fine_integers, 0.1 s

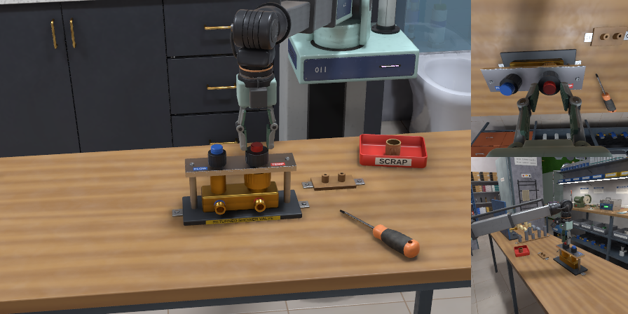R 832 -327 157, 0 0 -100, 0 100 0, 40. Base. Camera 2130 -461 798, -89 6 -46, 8 100 -2
83216,-32730,15693,-20,31415,-27,3995,0,0,0

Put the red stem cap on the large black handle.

83010,-32735,17691,-19,31407,-28,3998,0,11,0
